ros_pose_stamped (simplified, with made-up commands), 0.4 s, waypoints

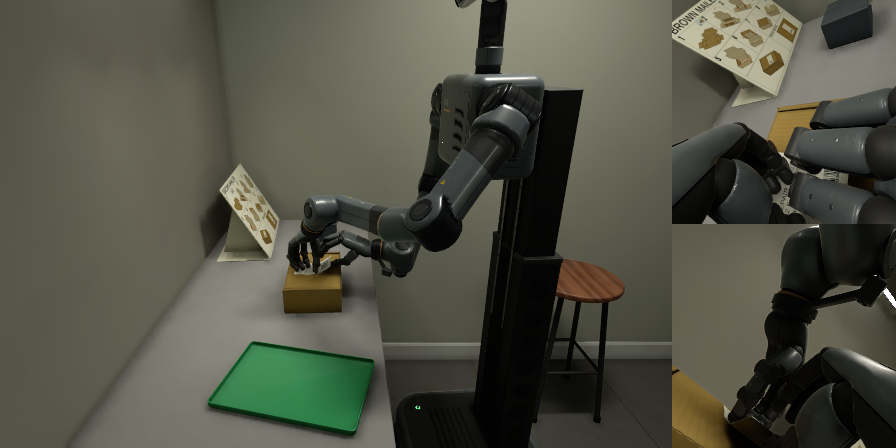R 471 -22 934, 79 -22 -57, 56 -9 82, 23, tips 17 24 124, 25 64 125, 6 63 124, -14 59 120. L 522 -12 913, -9 5 -99, -63 77 10, 29, tips 17 -24 123, 26 -69 124, 6 -70 124, -15 -71 121. Base. Camera 490 1115 1462, -4 -94 -35, -100 5 -2
right_pose: {position: {x: 0.4712, y: -0.0218, z: 0.9337}, orientation: {x: 0.686, y: 0.559, z: 0.270, w: 0.380}}
right_gripper: {position: 0.0233}
right_thumb: {thumb_x: 0.0173, thumb_y: 0.0237, thumb_z: 0.1239}
right_index: {index_x: 0.0250, index_y: 0.0640, index_z: 0.1250}
right_middle: {middle_x: 0.0056, middle_y: 0.0630, middle_z: 0.1236}
right_ring: {ring_x: -0.0137, ring_y: 0.0593, ring_z: 0.1199}
left_pose: {position: {x: 0.5224, y: -0.0117, z: 0.9128}, orientation: {x: 0.335, y: -0.941, z: -0.040, w: 0.035}}
left_gripper: {position: 0.0291}
left_thumb: {thumb_x: 0.0169, thumb_y: -0.0237, thumb_z: 0.1233}
left_index: {index_x: 0.0255, index_y: -0.0688, index_z: 0.1244}
left_middle: {middle_x: 0.0056, middle_y: -0.0697, middle_z: 0.1241}
left_ring: {ring_x: -0.0147, ring_y: -0.0712, ring_z: 0.1211}
base: {forward: 0.0000, left: 0.0000, turn_left: 0.000}

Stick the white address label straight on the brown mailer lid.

right_pose: {position: {x: 0.4456, y: -0.0198, z: 0.9358}, orientation: {x: 0.686, y: 0.560, z: 0.269, w: 0.379}}
right_gripper: {position: 0.0251}
right_thumb: {thumb_x: 0.0173, thumb_y: 0.0233, thumb_z: 0.1230}
right_index: {index_x: 0.0250, index_y: 0.0659, index_z: 0.1244}
right_middle: {middle_x: 0.0056, middle_y: 0.0651, middle_z: 0.1239}
right_ring: {ring_x: -0.0145, ring_y: 0.0659, ring_z: 0.1209}
left_pose: {position: {x: 0.5201, y: -0.0097, z: 0.9046}, orientation: {x: 0.335, y: -0.940, z: -0.047, w: 0.039}}
left_gripper: {position: 0.0367}
left_thumb: {thumb_x: 0.0170, thumb_y: -0.0220, thumb_z: 0.1237}
left_index: {index_x: 0.0266, index_y: -0.0760, index_z: 0.1261}
left_middle: {middle_x: 0.0056, middle_y: -0.0747, middle_z: 0.1261}
left_ring: {ring_x: -0.0152, ring_y: -0.0713, ring_z: 0.1211}
base: {forward: -0.0001, left: 0.0000, turn_left: 0.000}
